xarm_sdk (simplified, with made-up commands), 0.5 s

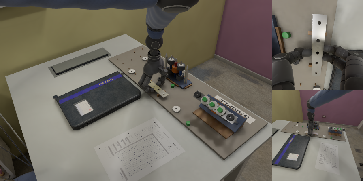R 564 -656 22, -1 1 -100, -76 65 2, 28, tips 0 -26 157, 15 24 159, -15 24 159. Base. Camera -230 -836 705, 72 25 -65, 27 -96 -7
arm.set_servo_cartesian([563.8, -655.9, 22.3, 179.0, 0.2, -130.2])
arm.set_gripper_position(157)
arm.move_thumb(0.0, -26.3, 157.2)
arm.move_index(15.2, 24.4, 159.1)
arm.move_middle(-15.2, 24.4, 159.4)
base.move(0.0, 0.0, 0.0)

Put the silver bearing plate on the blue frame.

arm.set_servo_cartesian([596.2, -681.1, 97.7, 179.0, 0.2, -130.2])
arm.set_gripper_position(71)
arm.move_thumb(0.0, -21.1, 156.0)
arm.move_index(15.2, 20.0, 158.4)
arm.move_middle(-15.2, 19.5, 158.0)
